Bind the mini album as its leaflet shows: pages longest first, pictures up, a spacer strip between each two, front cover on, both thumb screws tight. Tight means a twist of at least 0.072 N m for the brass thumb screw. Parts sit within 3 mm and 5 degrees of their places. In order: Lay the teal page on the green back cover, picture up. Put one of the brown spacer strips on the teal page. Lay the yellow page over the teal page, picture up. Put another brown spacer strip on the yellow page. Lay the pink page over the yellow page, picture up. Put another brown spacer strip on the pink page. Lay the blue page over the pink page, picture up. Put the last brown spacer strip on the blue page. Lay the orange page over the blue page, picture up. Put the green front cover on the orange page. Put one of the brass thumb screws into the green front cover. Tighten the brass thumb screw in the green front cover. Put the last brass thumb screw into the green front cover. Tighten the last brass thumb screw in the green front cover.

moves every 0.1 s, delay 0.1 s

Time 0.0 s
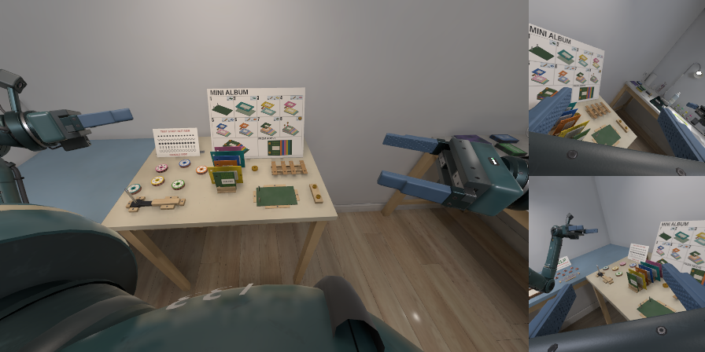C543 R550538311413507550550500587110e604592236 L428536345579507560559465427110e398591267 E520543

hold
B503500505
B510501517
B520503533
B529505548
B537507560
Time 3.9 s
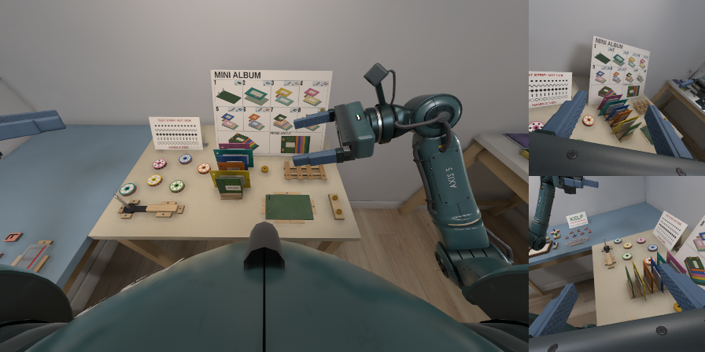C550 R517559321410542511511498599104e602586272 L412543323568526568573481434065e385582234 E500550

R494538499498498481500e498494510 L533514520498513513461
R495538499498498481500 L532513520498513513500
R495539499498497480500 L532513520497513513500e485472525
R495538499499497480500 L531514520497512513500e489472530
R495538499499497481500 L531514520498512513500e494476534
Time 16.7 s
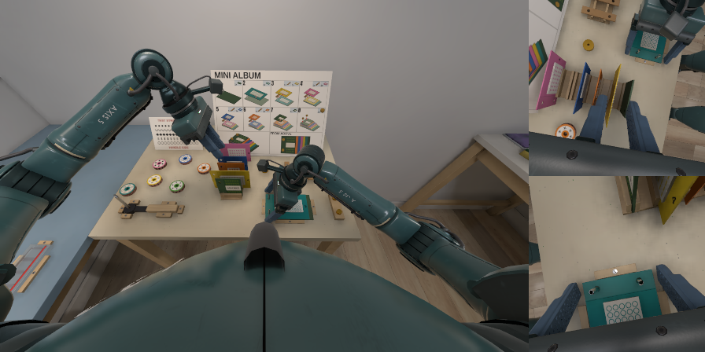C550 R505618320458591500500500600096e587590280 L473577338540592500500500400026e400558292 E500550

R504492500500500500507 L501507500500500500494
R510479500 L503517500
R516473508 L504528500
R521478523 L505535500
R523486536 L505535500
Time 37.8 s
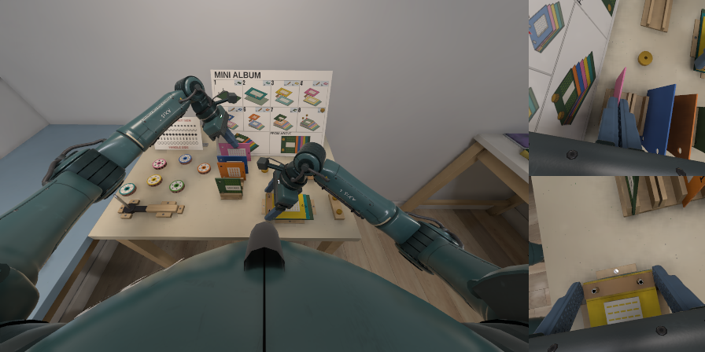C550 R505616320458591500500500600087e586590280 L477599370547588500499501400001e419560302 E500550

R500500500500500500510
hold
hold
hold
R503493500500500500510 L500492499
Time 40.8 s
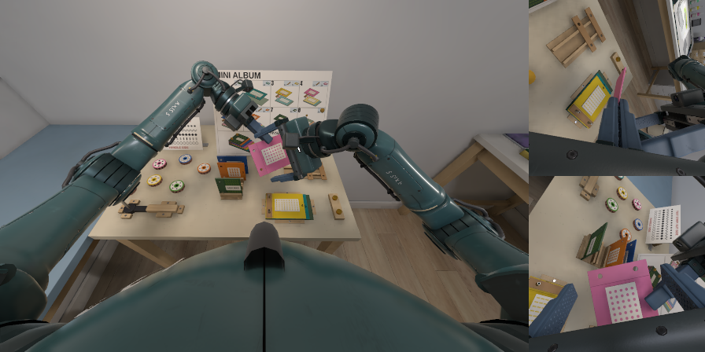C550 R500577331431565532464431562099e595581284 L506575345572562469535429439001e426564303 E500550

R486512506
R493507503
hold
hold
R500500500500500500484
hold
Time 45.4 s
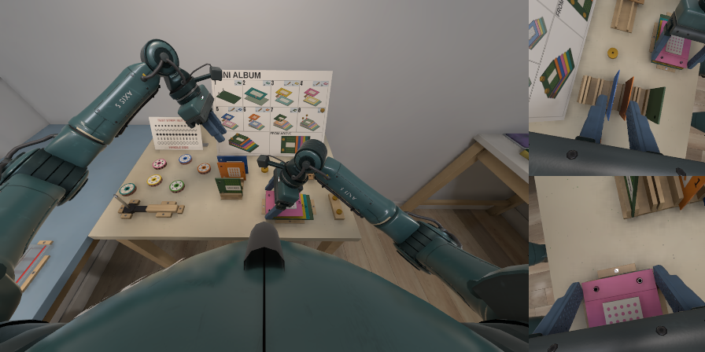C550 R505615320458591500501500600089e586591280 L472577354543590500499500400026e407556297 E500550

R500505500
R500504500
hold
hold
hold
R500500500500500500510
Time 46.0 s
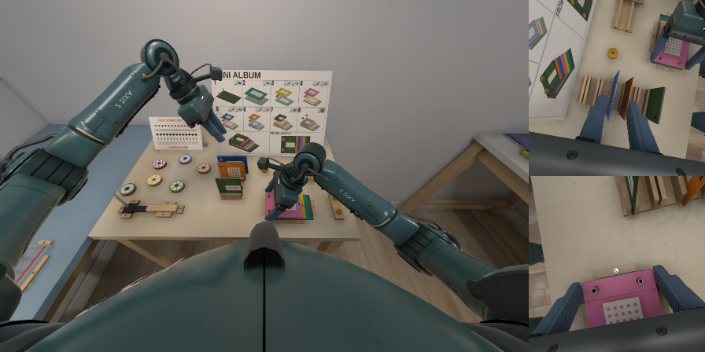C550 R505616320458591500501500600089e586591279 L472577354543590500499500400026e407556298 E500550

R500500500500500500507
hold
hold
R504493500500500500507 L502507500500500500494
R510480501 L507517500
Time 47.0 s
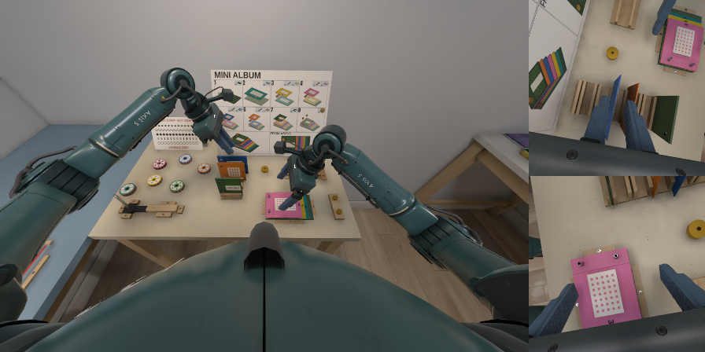C550 R519608330457590500501500600103e594584282 L478593354543590500499500400020e409563296 E500550

R537500536500500501500e507490505 L503517500
R538500536 L501511500500500500480
R537499536
R534499533
R530500529500500500500
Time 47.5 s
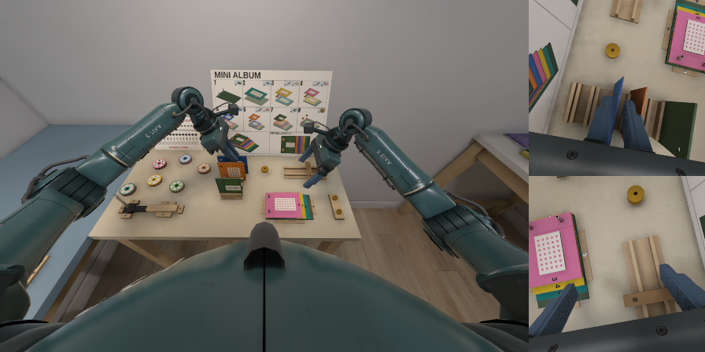C550 R539608349456590500501500600103e597577286 L479599354543590500499500400007e410566295 E500550

R521500521
R510500510
hold
hold
hold
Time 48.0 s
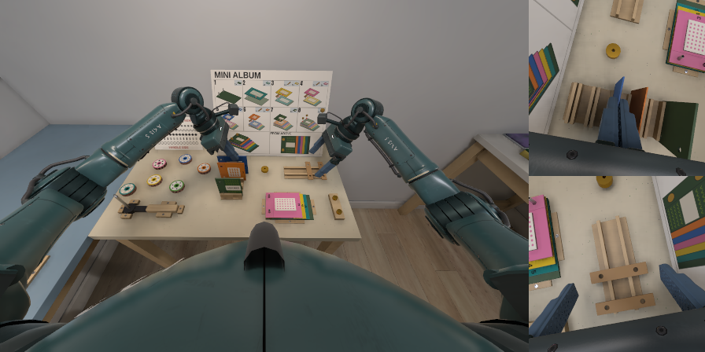C550 R546608356456590500501500600103e597575288 L479599354543590500499501400001e410566295 E500550

hold
R495511500500500500494
R491521501500501500500
R490522500
R492515500
R496508500
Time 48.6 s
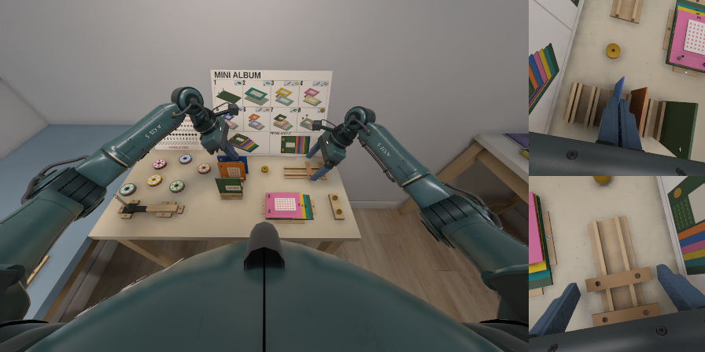C550 R543615356456590500501500600097e595578288 L479599354543590500499501400001e410566295 E500550

hold
hold
R499500500500500500484
hold
hold
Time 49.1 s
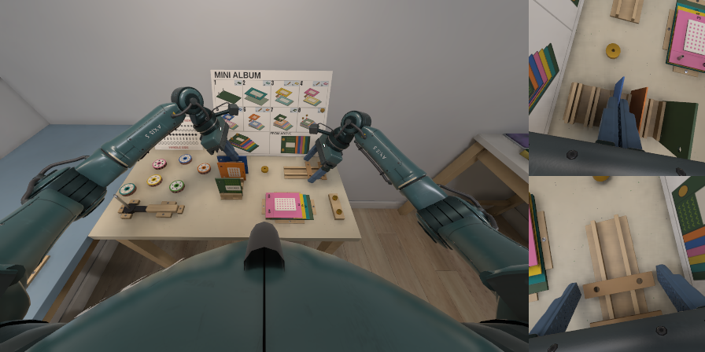C550 R542616356456590500501500600088e594578288 L479599354543590500499501400001e410566295 E500550

hold
hold
hold
R499486498
R495474494
R484477483e501503497
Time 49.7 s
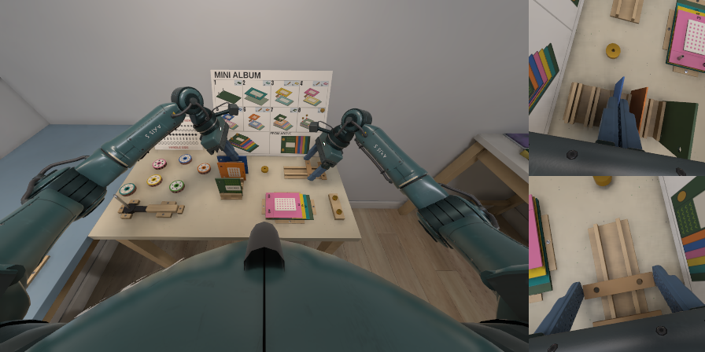C550 R541611355456590501502500600087e595577288 L479599354543590500499501400001e410566295 E500550

R472488472
R465496466
R464498466
R464499466
R464498465
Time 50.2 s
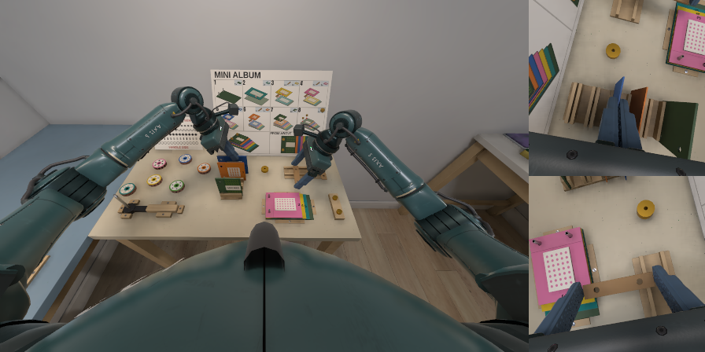C550 R524607339456590501502500600087e593582284 L479599354543590500499501400001e410566295 E500550

R464498465
R465499466500499500500e485513496
R468502469
R472506473
R483510484
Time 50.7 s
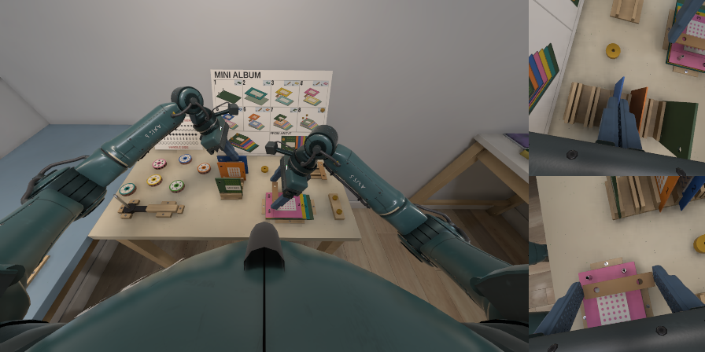C550 R506608322457590501501500600087e586588282 L479599354543590500499501400001e410566295 E500550

R493512494
R500509499
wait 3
R500500500
R500501500
R500502500
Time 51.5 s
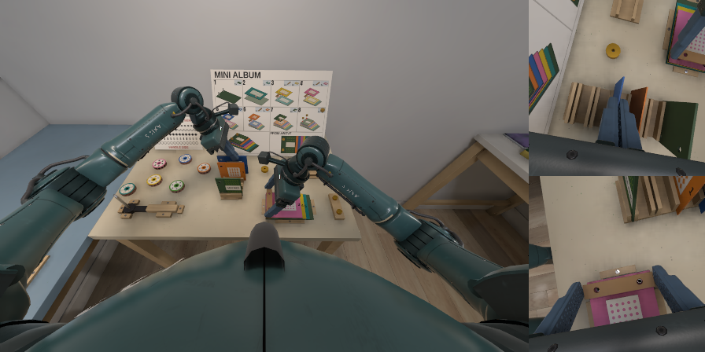C550 R505612320456590500501500600087e586590281 L479599354543590500499501400001e410566295 E500550

R500504500
R500505500
R500505500
R500505500
R500505500
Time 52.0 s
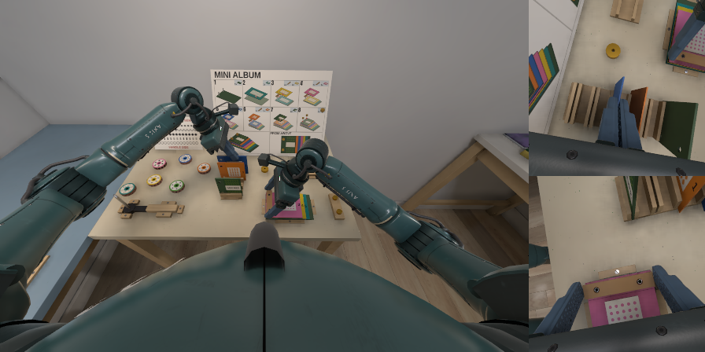C550 R505614320456590500501500600087e586590280 L479599354543590500499501400001e410566295 E500550

R500504500
hold
R500500500
hold
hold
hold
R500500500500500500510
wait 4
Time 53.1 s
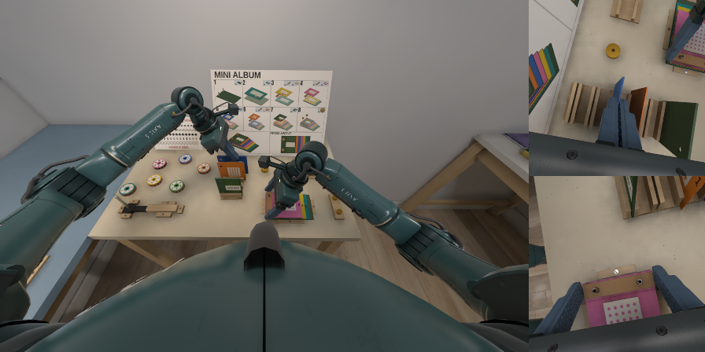C550 R505615320456590500501500600087e586590279 L479599354543590500499501400001e410566295 E500550

hold
hold
hold
R503493500500500500510 L500492499
R508481500501499501500 L500477499
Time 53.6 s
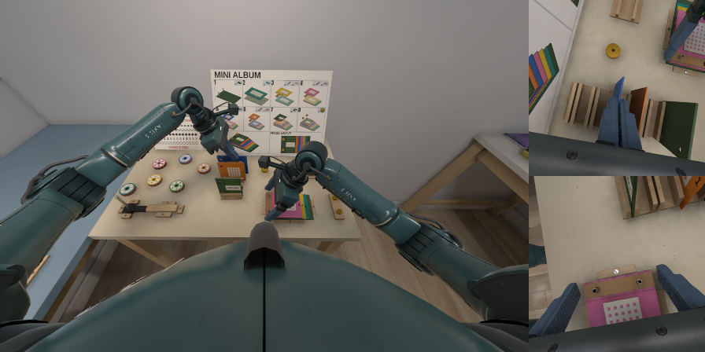C550 R505614320456590500501500600106e587590280 L479598354543590500499501400001e410565295 E500550

R510473501505497501500 L501461499499499500500
R507472502509494502500 L501451500
R502474504512492503500e506495502 L505455499495497499500
R500477505514491503500 L511467496490494498500
R500479504514491503500 L517480494486492496500
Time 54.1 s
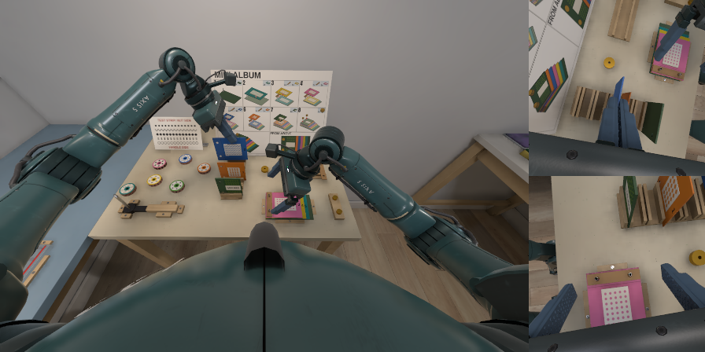C550 R508601322452587510490483598107e591587281 L481578353545589496504493400001e412556301 E500550

R500478504514491504500 L519490493484490496500
R499478504514492504500 L519498493484490496500
R499478504514492503500 L519500494485490496500
R499478504513491503500 L519500494485490496500
R500478504513491503500 L519500494485490496500
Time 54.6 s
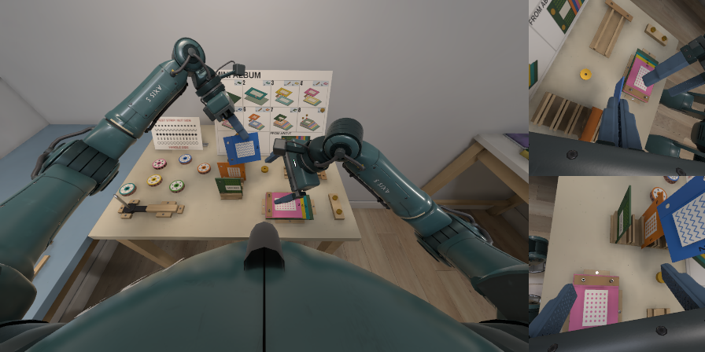C550 R508589324444580523477458588107e595583282 L491575349553582480520465409001e420557304 E500550

R500479504513491504500 L519501494485490496500
R499478504514491504500 L519500494485490496500
R499478504514492503500 L519500494484490495500
R499477503514492503500 L519500495484490495500
R496481505512493503500 L517500495486491496500e512510500
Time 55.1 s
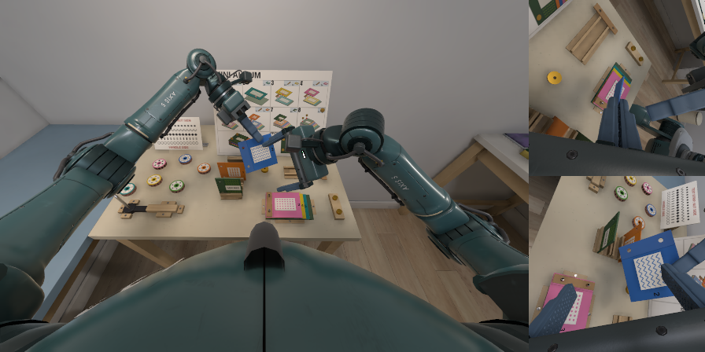C550 R507577326435569533467436570107e599581282 L501575346564570469532439428001e426560304 E500550

R491488508509494503500 L515499496488492497500
R490495509505496502500 L511500497491494498500
R494499505 L505500499
R498500501501500500500
hold
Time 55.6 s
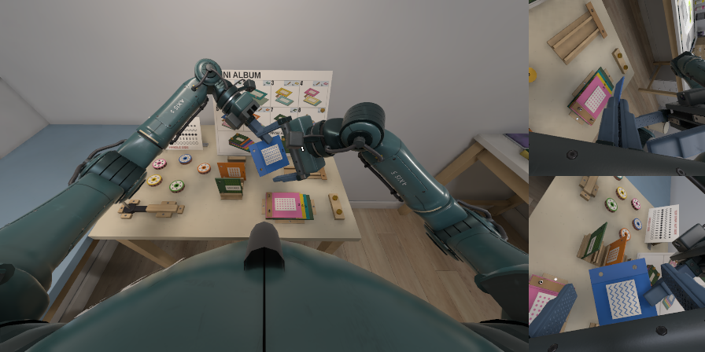C550 R504574329431564535465429561107e598580283 L506575345569564466535429439001e429563304 E500550

hold
R491508505499500500492e490506502
R483516510e483510503
R482517510
R487513507
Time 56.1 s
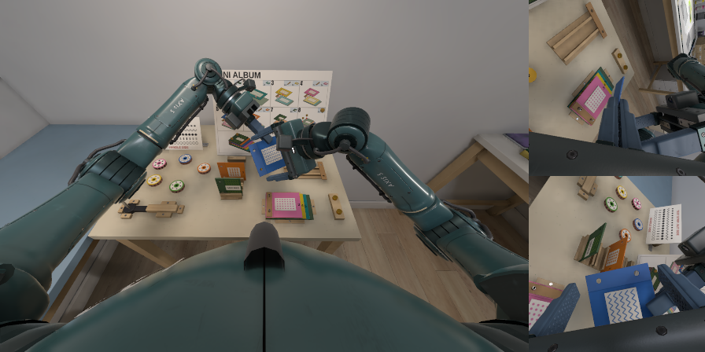C550 R499579332432564534465430562099e593583284 L506575345569564466535429439001e428563304 E500550

R493507503
hold
hold
R500499500500500500484
hold
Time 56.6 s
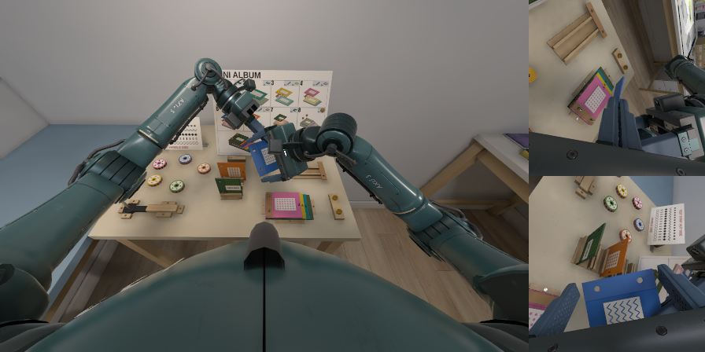C550 R497581333432564534465430562094e591584284 L506575345569564466535429439001e428563304 E500550

hold
hold
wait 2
L500500500500500500515
hold
hold
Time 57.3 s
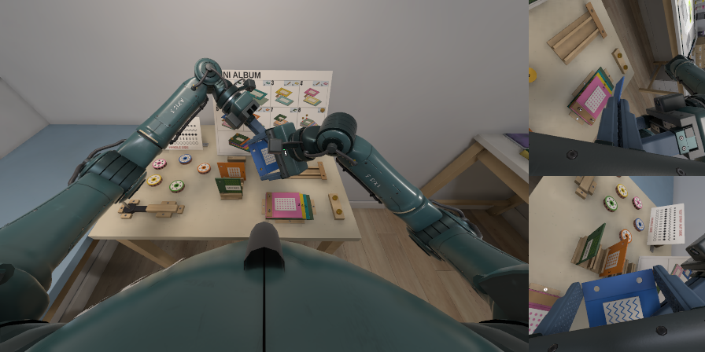C550 R497580333432564534465430562089e591584284 L506575345569564466535429439011e428563304 E500550

hold
R502505496499500500500 L494496502501501500510
R506514490497502499500 L484488506502501500500
R508519487493505498500 L476486508505503501500
R507519490489507497500 L474493505510507503500
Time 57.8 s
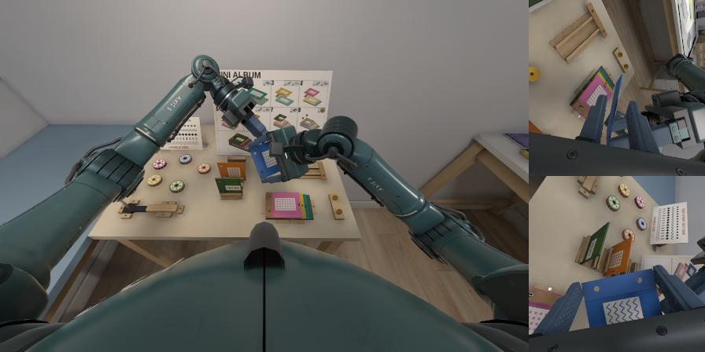C550 R498584330433566534466432565089e593585281 L502572347569565467535431437026e426560304 E500550

R506517493486509496500 L476500501514509504500
R505516494485509496500 L479504499515510505500
R504514494486509496500 L481506498515510505500
R504514495486509496500 L482506498515510505500
R504514495486510496500 L481506498515510504500
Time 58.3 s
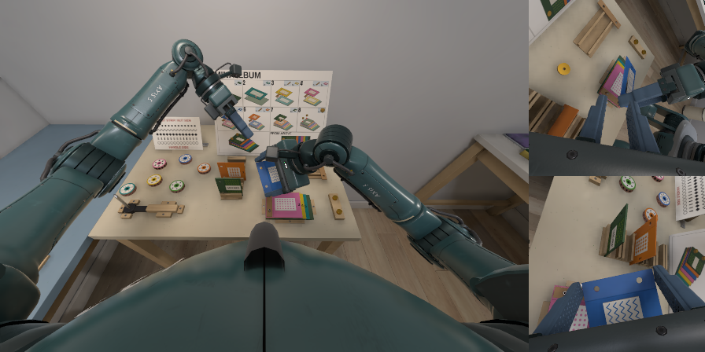C550 R501593326442578526474453584089e591586282 L490572347558577474527452417026e418558303 E500550

R504514494485509496500 L481506499515510504500
R504515494485509496500 L481506499515510504500
R504514494486509496500 L481505499515510505500
R504514494486510496500e491505499 L481505499515510505500
R504514494486509496500 L482505499514510504500
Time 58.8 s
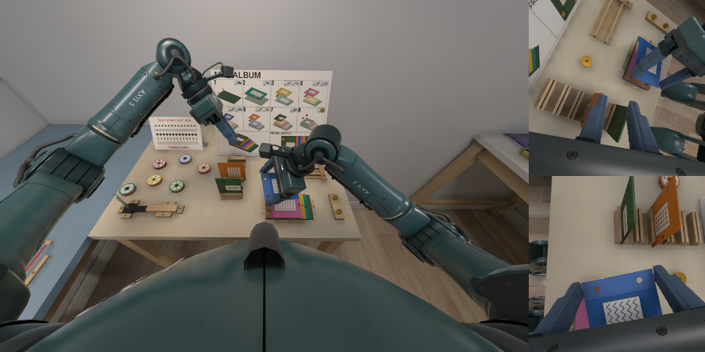C550 R503600323452587513487478597089e587588282 L480575346548587487513479403026e410557299 E500550

R504516494486509497500 L483505499513509504500
R504518494487508497500 L485504500512508504500
R503519495491506497500 L490502500509505502500
R501518498496503498500 L495501500504502501500
R500513500499501500500
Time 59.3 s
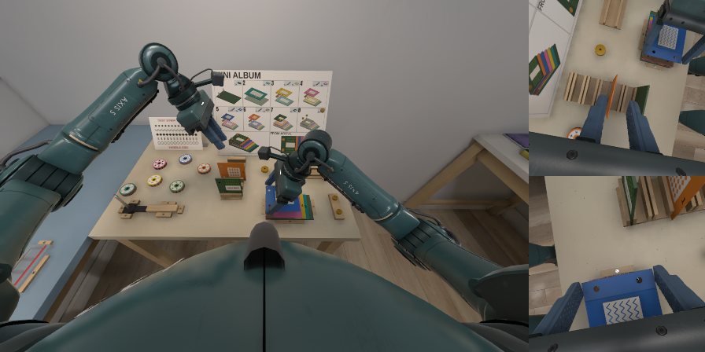C550 R505609320458591500501500600089e585590281 L472577346542591500500500400026e403558295 E500550

hold
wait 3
R500500500
hold
R500501500
R500503500
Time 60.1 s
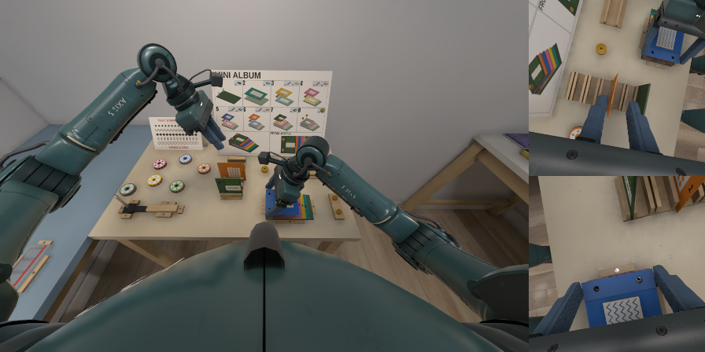C550 R505612320457590500501500600089e585591280 L472577346541591500500500400026e403558295 E500550

R500505500
R500505500
R500505500
R500505500
R500504500
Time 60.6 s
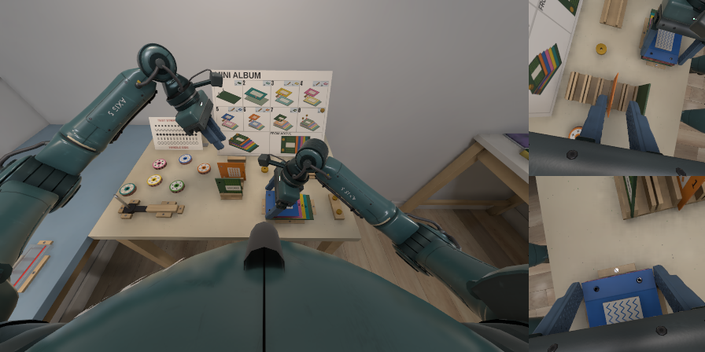C550 R505614320457590500501500600089e585591279 L472577346541591500500500400026e403558295 E500550

R500503500
hold
hold
hold
R500500500500500500510
R500500500500500500507
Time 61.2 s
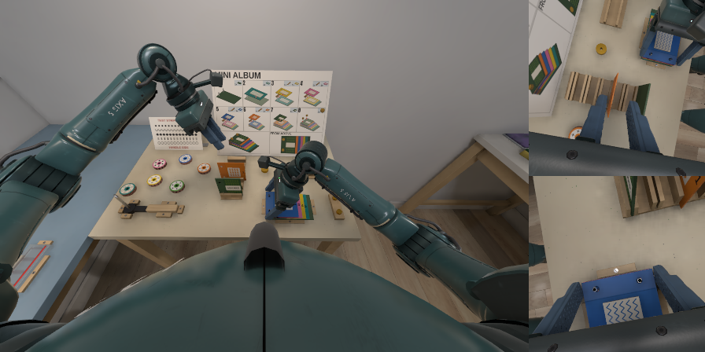C550 R505615320458591500501500600089e585591279 L472577346541591500500500400026e404558295 E500550

hold
hold
R504493501500500500507 L503506500500500500494
R511482502 L508517500
R522479508 L512527500
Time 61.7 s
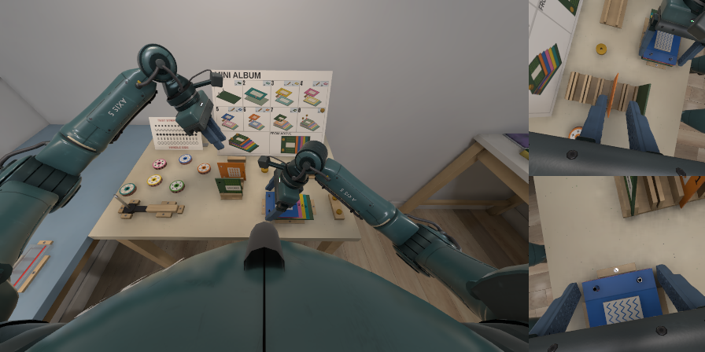C550 R506613321458591500501500600102e587590280 L473579346541591500500500400020e404559295 E500550

R532487518e516491501 L516533501
R538495526499500501500e518491499 L515534501
R540499529e518490499 L511530500
R540499530500500501500e517489500 L506523500
R540499529e515489501 L503518500
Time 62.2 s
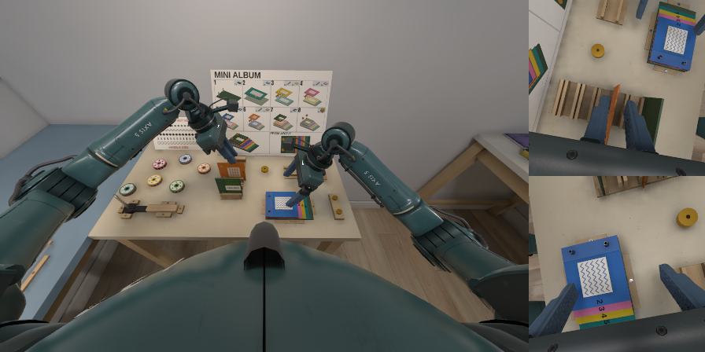C550 R524608332457590500501501600103e596585280 L480595346541591500500500400020e407566293 E500550

R541500529 L502511500500500500480
R540500529501500501500 L501505500
R540499529
R540499529
R537500527500500500500
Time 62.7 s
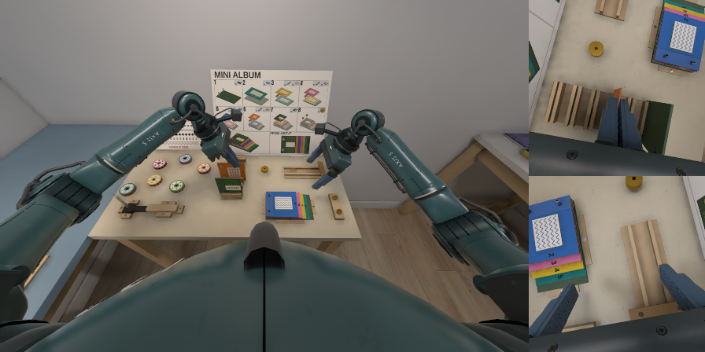C550 R546607347455589500501500600103e601578282 L480599346541591500500500400001e408567293 E500550

R533500524
R523500517500500500500
R511500508
R502500501
hold
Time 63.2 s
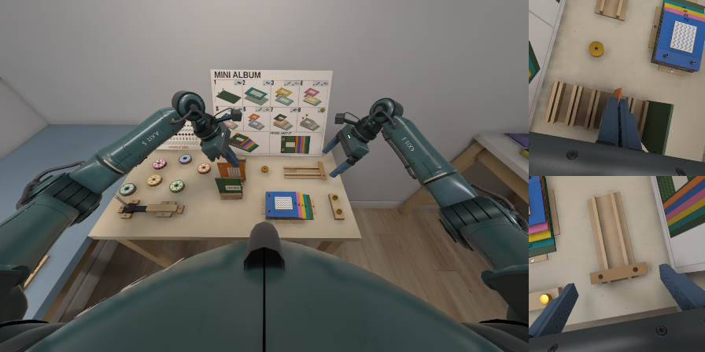C550 R558607356455589500501500600103e602574285 L480599346541591500499500400001e408567293 E500550

R500500500500500500500
R500500500
hold
R497506500500500500494
R493516500
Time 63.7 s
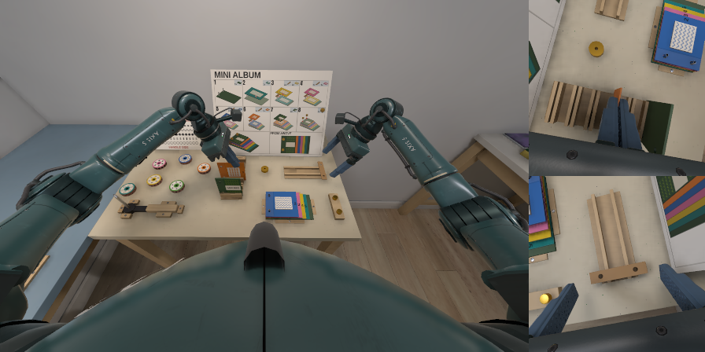C550 R558607356455589500501500600103e602574285 L480599346541591500499500400001e408567293 E500550

R490521500
R491519500
R493512501
hold
hold
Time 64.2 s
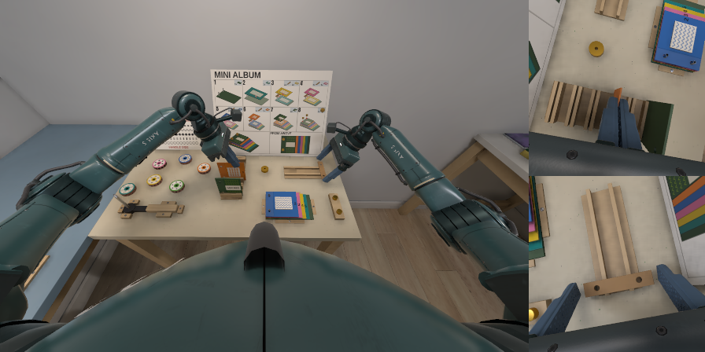C550 R554616356455589500501500600097e599577285 L480599346541591500499500400001e408567293 E500550

R501500500500500500484
hold
hold
hold
hold
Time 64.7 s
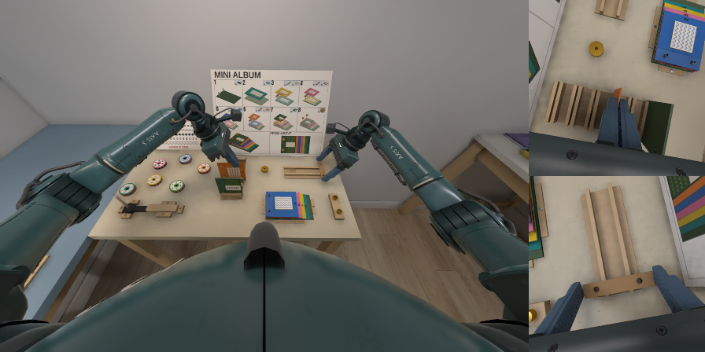C550 R554616356455589500500500600087e599577285 L480599346541591500499500400001e408567293 E500550

hold
R496485497e500500500
R490473493e501499500
R476477483e500503496
R464490473e498510492
R456497467e495514490
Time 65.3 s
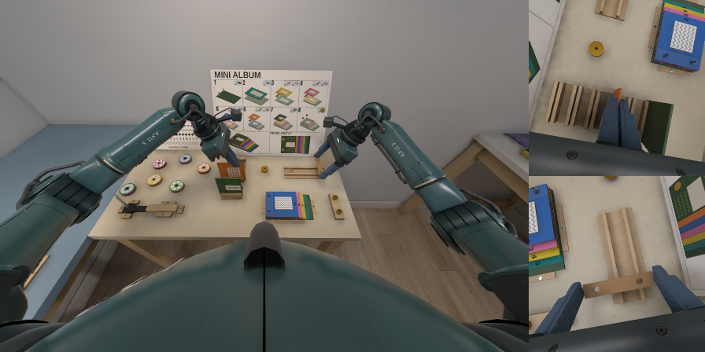C550 R545608350455589500501500600087e599578284 L480599346541591500499500400001e408567293 E500550

R454498466e492514492
R454498466e489514495
R455499467e486514497
R455499467
R455498467
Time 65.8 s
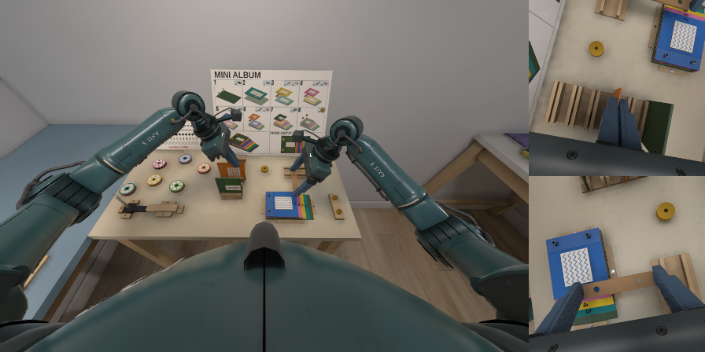C550 R521607332455589500501500600087e593586281 L480599346541591500499500400001e408567293 E500550

R457501468
R461504472
R476510483
R491513493
R499510499
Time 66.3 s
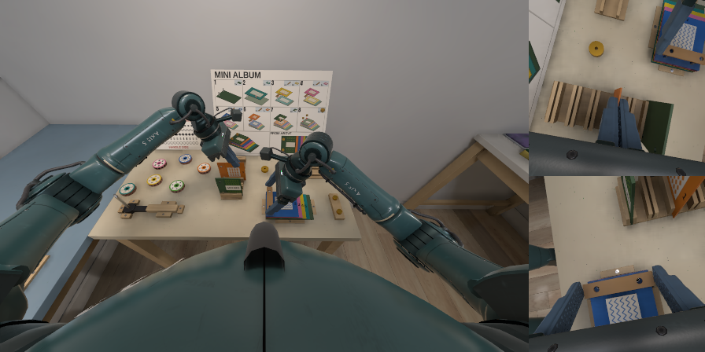C550 R505610320455589500500500600087e586590280 L481599346541591500499500400001e408567293 E500550

R500504500
hold
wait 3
R500501500
R500503500
R500505500
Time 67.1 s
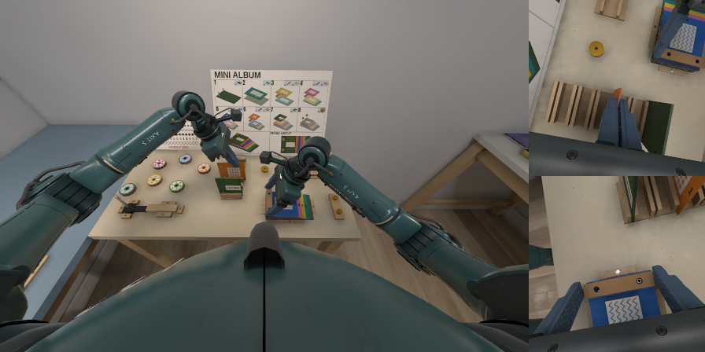C550 R505612320455589500500500600087e586591279 L480599346541591500499500400001e408567293 E500550

R500505500
R500504500
R500503500
hold
hold
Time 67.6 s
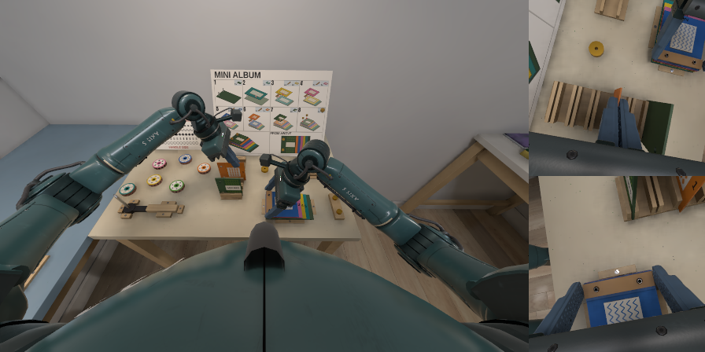C550 R505614320455589500500500600087e586591279 L480599346541591500499500400001e408567293 E500550

hold
R500500500500500500510
hold
hold
hold
R503493500501500500510e500500499 L500492500
